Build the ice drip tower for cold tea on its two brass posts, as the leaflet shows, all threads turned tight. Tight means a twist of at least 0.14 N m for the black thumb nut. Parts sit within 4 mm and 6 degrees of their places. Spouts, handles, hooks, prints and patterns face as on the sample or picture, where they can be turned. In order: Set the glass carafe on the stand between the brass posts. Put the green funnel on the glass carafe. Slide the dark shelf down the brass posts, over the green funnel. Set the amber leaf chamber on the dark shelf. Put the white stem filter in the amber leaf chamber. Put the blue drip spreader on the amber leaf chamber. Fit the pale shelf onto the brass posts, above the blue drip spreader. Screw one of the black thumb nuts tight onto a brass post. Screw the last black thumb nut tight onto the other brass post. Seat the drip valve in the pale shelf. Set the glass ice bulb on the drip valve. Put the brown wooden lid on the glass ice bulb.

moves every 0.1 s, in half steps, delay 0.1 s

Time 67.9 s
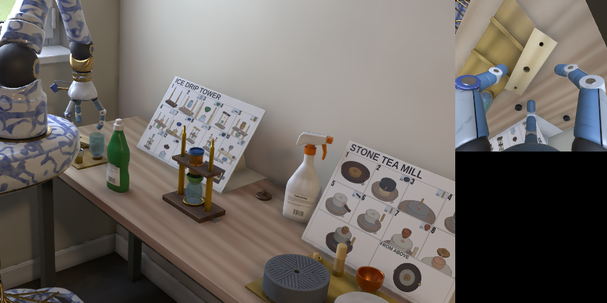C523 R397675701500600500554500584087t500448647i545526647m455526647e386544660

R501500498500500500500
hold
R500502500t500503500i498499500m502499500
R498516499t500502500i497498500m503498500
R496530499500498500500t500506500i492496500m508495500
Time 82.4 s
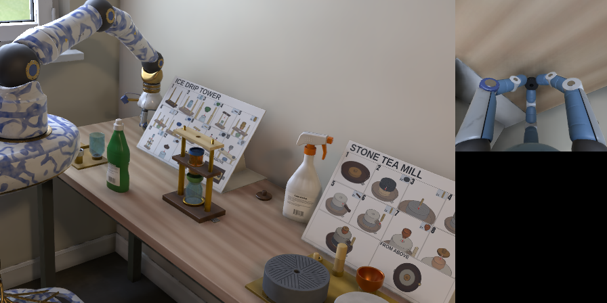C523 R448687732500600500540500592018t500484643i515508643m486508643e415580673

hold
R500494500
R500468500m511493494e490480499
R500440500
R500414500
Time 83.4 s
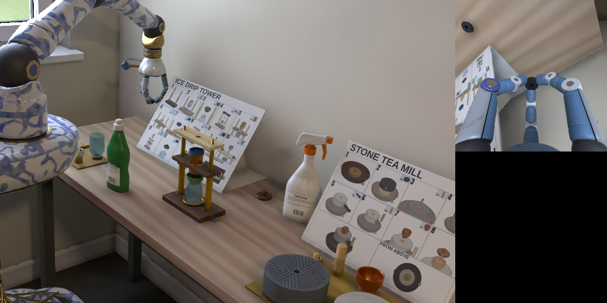C523 R448655732500600501539499592017t500484644i515509644m486508644e411563667

R510396472498490499500
R515400459497484501500
R517412440499480502500
R522424427499474502500
R526438414497468501500
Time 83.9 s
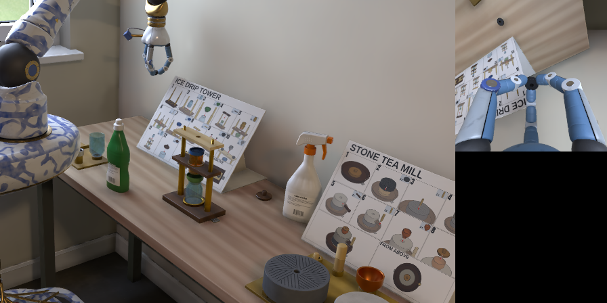C523 R452628720500600501527499596017t500484644i515509644m486508644e409547655

R530452404497466501500
R531468401498464499500
R532480397498462499500
R532490397497462501500
R533496395497462501500
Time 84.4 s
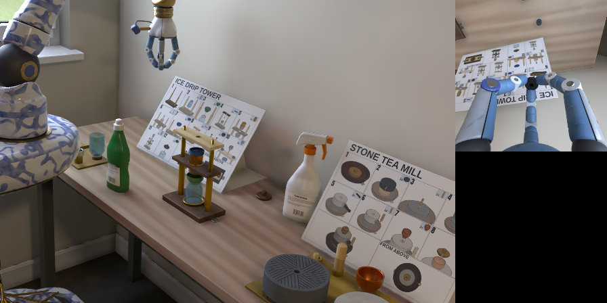C523 R460618694501600501493499600017t500484644i515509644m486508644e409533637

R531502394499462502500
R530504396499464502500
R532506397498462499500
R531506394498462499500
R530506396497462501500
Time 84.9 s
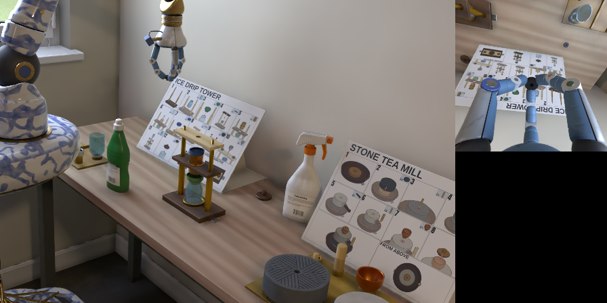C523 R468619666500600501459499591017t500484644i515509644m486508644e408526622

R530506398497464501500
R532508397500462500500
R530508396500462500500
R531510394498462499500
R532514399498462499500
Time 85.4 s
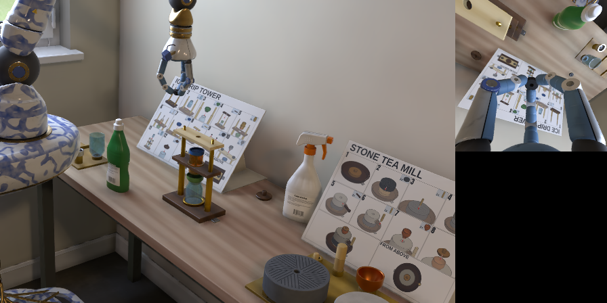C523 R476621641500600501433499574017t500484644i515509644m486508644e409524612

R531520401498464499500
R526524408500466500500e522506486
R520530433500474500500
R511530464498486499500
R503520484
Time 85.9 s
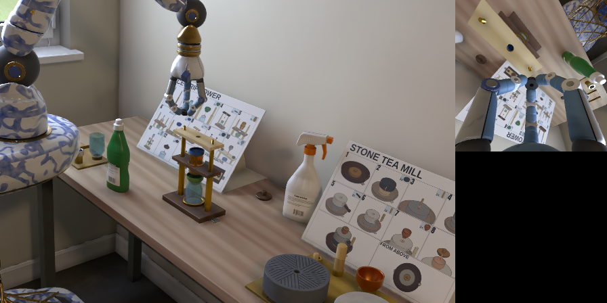C523 R484628615500600501413499549017t500484644i515509644m486508644e413525607

hold
R500500500
hold
R502502501
R501512503
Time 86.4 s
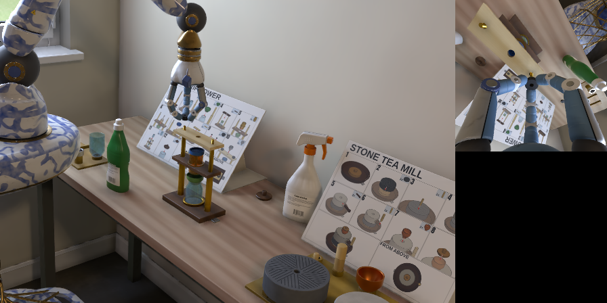C523 R484630614500600500412500548017t500484644i515509644m486508644e415525607

R501522503
R502522501
R500514500
R500512500
R500514500
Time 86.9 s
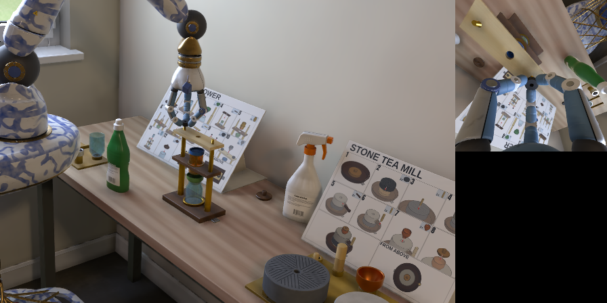C523 R484634614500600500412500548017t500484644i515509643m486508644e417527607

R500512500
hold
Ri487493493m510493494
hold
R500502500500502500500t500507497i488494494m509493495
R500502500500522500500t500506497i490495495m507495496
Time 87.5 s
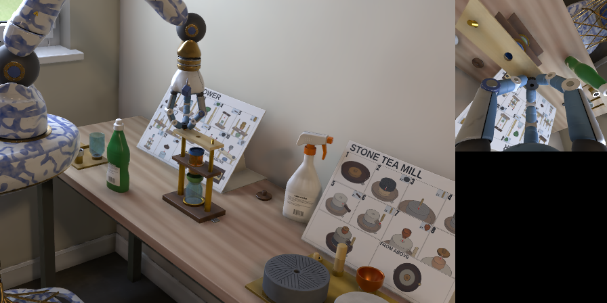C523 R484636614500600500412500548017t500485644i515509644m486508643e418527607

R502502501500548500500t500505498i491496496m506496497
R502502501500576500500t500504498i492497496m505496497
R500502500500594500500i493497497m504496498
R500502500500606500500t500504499
R500502500500606500500t500504499m504497499
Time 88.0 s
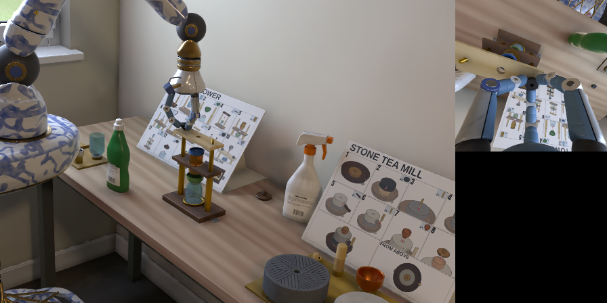C523 R484636614500600500456500590018t500484644i516509644m485508643e418527609

R500500500498606499500t500504499i494498498
R500500500498606499500m504497498
R500502500501606498500
R500502500501606498500m503497498
R500500500500606500500
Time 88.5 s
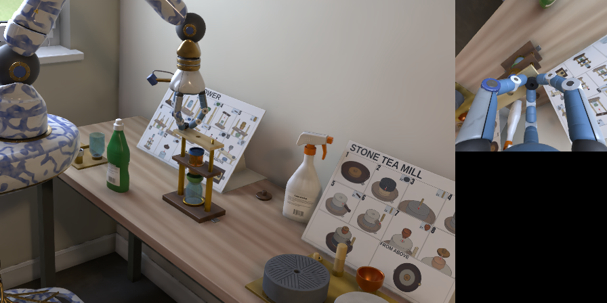C523 R484636614500600500550500587018t500484645i516509644m485508644e417528614

R500500500500608500500
R500502500500608500500e496506528
R499502502498606499500
R499500502499606497500
R500500500501604498500
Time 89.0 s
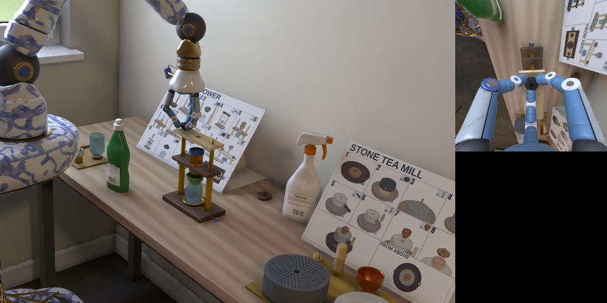C523 R484636614500600500600500505018t500484645i516509644m485508644e416529620

R500500500501606498500
R500500500500606500500t500503498
R499500502500604500500
R499500502499606497500i494498497
R499500502499606497500e496516541
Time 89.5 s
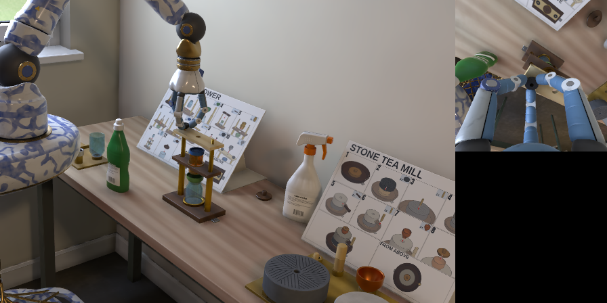C523 R484636615500600500560500420018t500484644i516509644m485508644e416531627

R502500501500606500500m504498499
R502500501500604500500
R500498500499604497500m504497498
R500498500499606497500
R502498501501606498500
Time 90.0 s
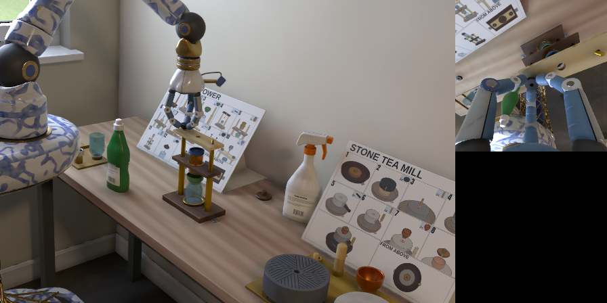C523 R484636615500600500466500406019t500484644i516509644m485509644e415536637

R502498501501604498500
R502498501500604500500
R502498501500604500500
R500498500499602497500e502536543
R500498500499584497500
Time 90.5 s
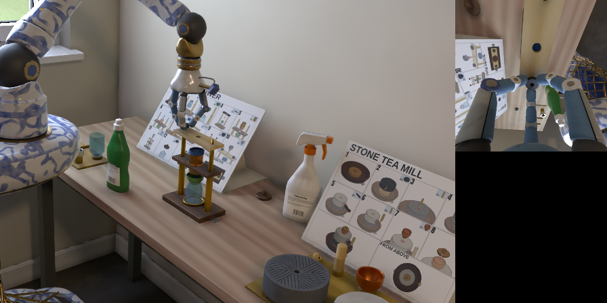C523 R484636615500600500403500476019t500484644i516509644m485509644e416543647

R500498500500562500500t500504499i492497497m505496498
R500498500500534500500
hold
hold
hold
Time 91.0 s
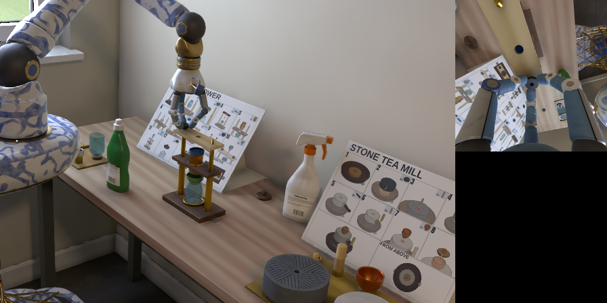C523 R484636614500600500401500514018t500484645i516509644m485509644e416548652

R500500500500496500500t500502499i496499498m502498499
R500500500500490500500t500499500i500499500m501500500
R498498499500478500500i501500500m499500500
R498498499499462502500t500498500i501501500m498501500
R498500499499434502500i501501500
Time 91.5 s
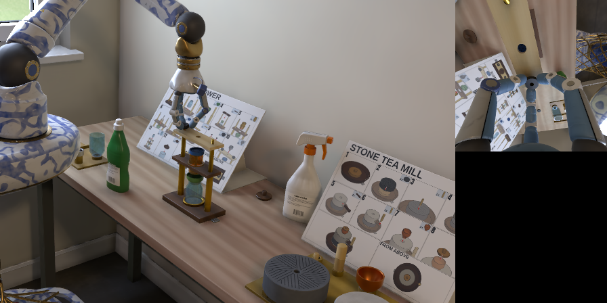C523 R484636614500600500400500502021t500482645i517510645m484509645e416547652

R500500500501406503500
R500498500501394503500
R501498498500394500500t500498500
R500500500500392500500t500497501i501500501m498501501e496474464
R500500500500390500500t500497501i501501501
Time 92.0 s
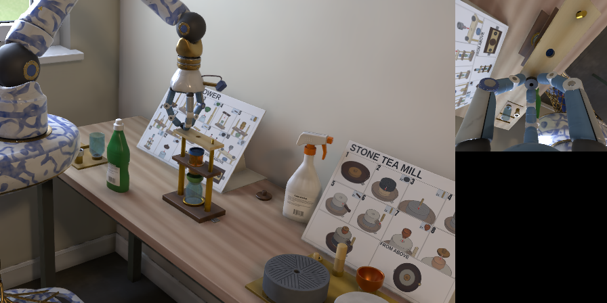C523 R484636614500600500436500423024t500480645i518510645m483510645e416539642

R500500500499392502500t500497501i502501501m498502501
R498498499499392502500m498501501
R500498500501392503500m498501501
R500500500501390503500
R501500498502392501500
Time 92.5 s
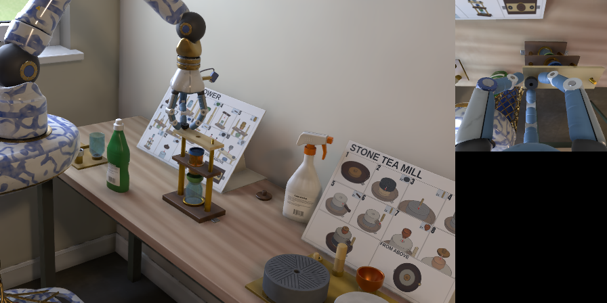C523 R484636614500600500532500405030t500477646i520511646m480511646e415533632

R500500500500394500500t500499500
R500500500499392502500e502490477
R500500500499392502500
R500498500501392503500
R500498500501394503500
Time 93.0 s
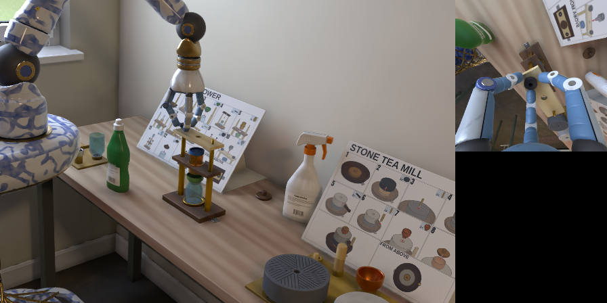C523 R484636614500600500597500477030t500476646i520511646m480512646e416530623

R500500500502390501500
R500500500500390500500
R500500500499392502500
R499500502499392502500
R500500500501394503500
